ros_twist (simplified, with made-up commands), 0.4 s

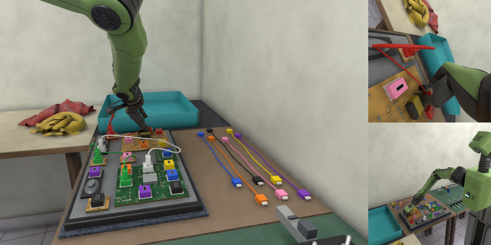R 349 -534 58, 14 -45 -88, 95 30 0, 11, tips 14 29 124, 15 67 125, 7 43 73, -10 40 66. Base. Camera -497 -519 359, 93 -18 -32, -19 -98 -1

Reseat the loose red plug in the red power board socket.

twist: {linear: {x: 0.003, y: 0.003, z: -0.009}, angular: {x: -0.01, y: -0.03, z: 0.01}}
gripper: {position: 0.018}
thumb: {thumb_x: -0.001, thumb_y: -0.004, thumb_z: 0.002}
index: {index_x: 0.000, index_y: -0.009, index_z: 0.000}
middle: {middle_x: 0.000, middle_y: 0.000, middle_z: 0.003}
ring: {ring_x: 0.000, ring_y: 0.000, ring_z: 0.000}
cmd_vel: {linear: {x: 0.000, y: 0.000}, angular: {z: 0.000}}
